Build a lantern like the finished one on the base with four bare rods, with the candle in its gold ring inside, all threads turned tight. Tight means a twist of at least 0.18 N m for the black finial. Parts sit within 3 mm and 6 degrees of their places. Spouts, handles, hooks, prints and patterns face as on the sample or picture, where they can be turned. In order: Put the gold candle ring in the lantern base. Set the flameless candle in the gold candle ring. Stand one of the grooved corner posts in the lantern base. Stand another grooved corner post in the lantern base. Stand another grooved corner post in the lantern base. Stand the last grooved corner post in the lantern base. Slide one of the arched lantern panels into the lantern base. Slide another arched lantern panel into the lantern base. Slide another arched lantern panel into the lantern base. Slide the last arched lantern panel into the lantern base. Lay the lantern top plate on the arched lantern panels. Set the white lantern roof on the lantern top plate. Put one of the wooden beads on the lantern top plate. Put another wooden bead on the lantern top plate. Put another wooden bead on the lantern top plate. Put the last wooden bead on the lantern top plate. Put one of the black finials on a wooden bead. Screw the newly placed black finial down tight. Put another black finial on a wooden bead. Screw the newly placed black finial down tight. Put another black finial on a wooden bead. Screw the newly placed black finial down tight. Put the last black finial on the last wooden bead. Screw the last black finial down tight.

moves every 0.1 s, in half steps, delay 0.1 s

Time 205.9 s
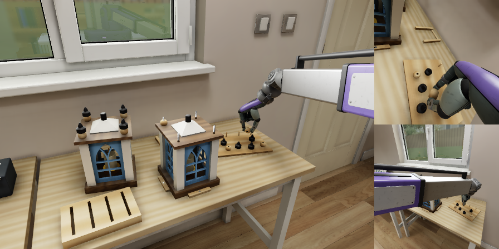C526 R558608463515598487420520557002t515531622i516562622m507532574r492528569l484530560e578548432

R428428426504510458500
R430430422508512458500
R430430420512514458500
R430434420518516458500
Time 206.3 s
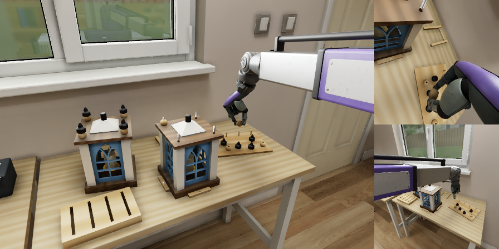C526 R547596450538592489432536563002t515531622i516562622m507532574r492528569l484530560e559537420

R428436420524516458500
R426438420530516458500
R426440420534514460500
R422444420540512464500
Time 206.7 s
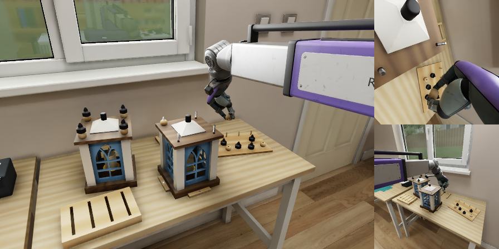C526 R531581433564577500453539579002t515531622i516562622m507532574r492528569l484530560e527527392

R418450420544510466500
R414460420546508468500
R410472422546504470500
R406484422544502474500
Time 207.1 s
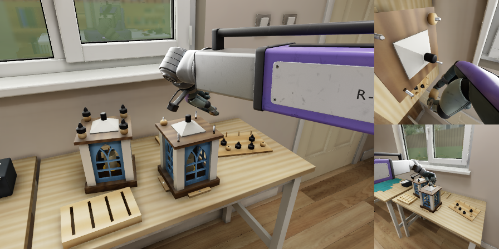C526 R514572418579558518464521591002t515531622i516562622m507532574r492528569l484530560e504531368

R406498424542500476500
R410512428536500476500
R420524434530500478500
R444530454520500484500
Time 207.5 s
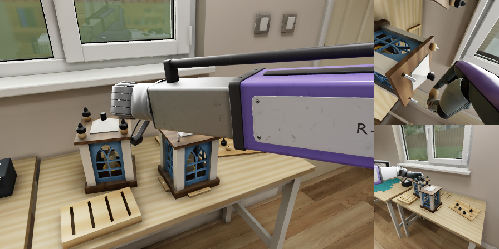C526 R497573404587539531466503594002t515531622i516562622m507532574r492528569l484530560e485543350

R470530472512500492500
R490520488504500496500
hold
hold
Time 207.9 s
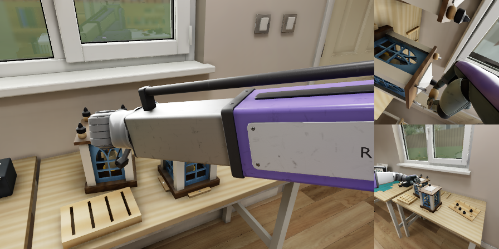C526 R492577400588533533466499594002t515531622i516562622m507532574r492528569l484530560e480550346

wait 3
R504498502
R506498502
hold
hold
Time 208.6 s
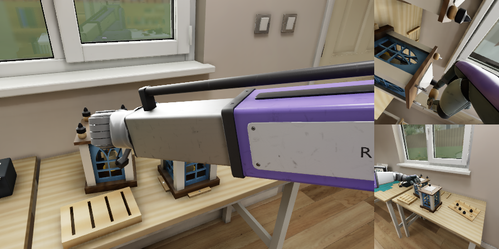C526 R493577401588533533466499594002t515531622i516562622m507532574r492528569l484530560e480550346

hold
R500504498
R500510498
R500512498
R502510500
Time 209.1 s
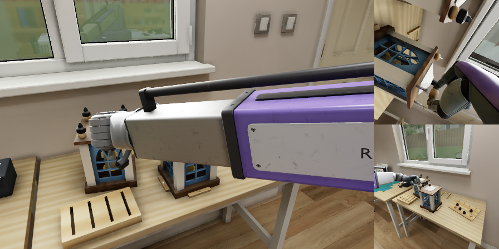C526 R492578401589533533466499594002t515531622i516562622m507532574r492528569l484530560e480552346

hold
hold
hold
R502508500
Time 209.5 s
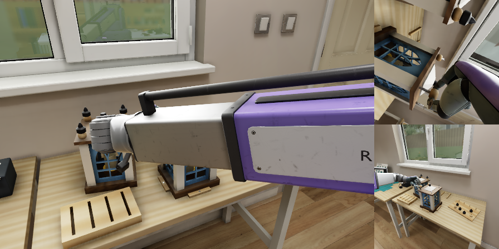C526 R492579401588533533466499594002t515531622i516562622m507532574r492528569l484530560e480552346

R502518500
R502524500
R502524498
R502520498
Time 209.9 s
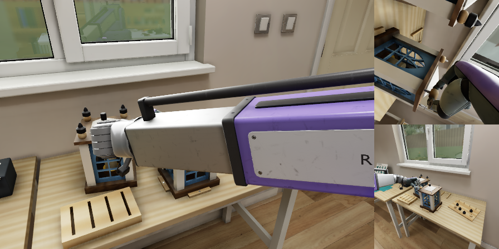C526 R492583401589533533466499594002t515531622i516562622m507532574r492528569l484530560e480555346

R502514500
R502508500
hold
hold
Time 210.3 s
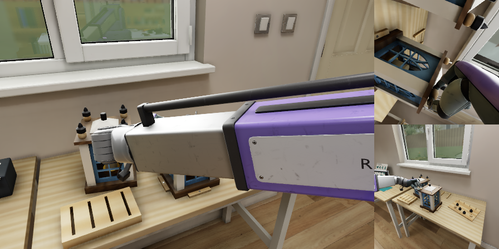C526 R492586401589533533466499594002t515531622i516562622m507532574r492528569l484530560e480558346

hold
R502498500t501511497i501491498r500500498l500500502
R502496500t500503499i500497499r500500499l500500501
Rt500499500i500501500r499500500l501500500
R502494500r499500500l501500500
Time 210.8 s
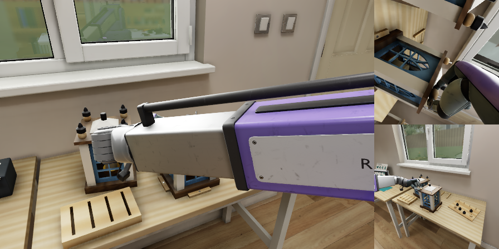C526 R492586401588533533466499594003t515530622i516564622m507532574r492528569l483530560e480558346

R502484500t500499500r500500499
R502468500i500501500r500500499
R504454504500502502500t500497500i499503501
R508444510498504506500t500493500i499508501m500501503r500501503l500500502
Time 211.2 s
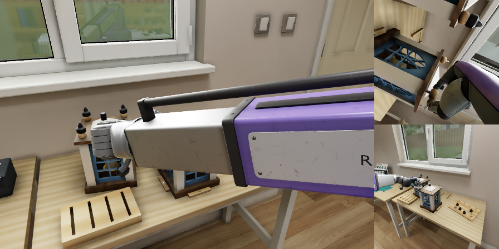C526 R492581401588534532466499594006t515528622i515566623m507532574r492528569l484530560e480553347

R520434528496508514500t500491500i499510501m500502507l499502506
R534426548492512522500t500494500i500507500m500501505r500501503
R550430566488516528500m500501503r500501503l499501504
R564442578482518530500m500501503r500501503
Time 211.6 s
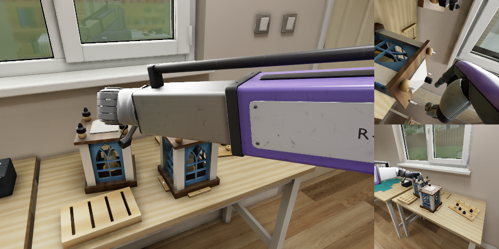C526 R498568409585547523474501596019t514520622i515575623m507533580r492530574l482531565e485537357

R574464582478514532500r500501503l500501502
R582484584478512534500m500501503r499501503l500501505
R586506580478508534500m500501503
R586524576478504532500m500501503l500501502
